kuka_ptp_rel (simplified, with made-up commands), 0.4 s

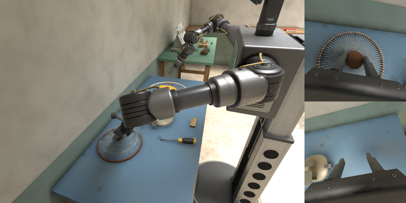R joints 108 65 -122 124 -50 -28 -44, 521 -384 214, 54 5 -84, 9 -100 -1, 66. L joints 84 33 -122 92 -28 -34 -48, 649 244 70, 60 -7 -80, -12 -99 0, 50. Torso joints 745. Base. Camera 206 800 728, 32 -78 -55, -93 -36 -3

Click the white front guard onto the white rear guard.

R: PTP_REL {A1 0.04, A2 0.11, A3 0.00, A4 0.12, A5 -0.01, A6 -0.05, A7 -0.01}
L: PTP_REL {A1 2.14, A2 0.82, A3 0.97, A4 2.29, A5 -2.98, A6 0.01, A7 1.63}
L: GRIP(40.5)
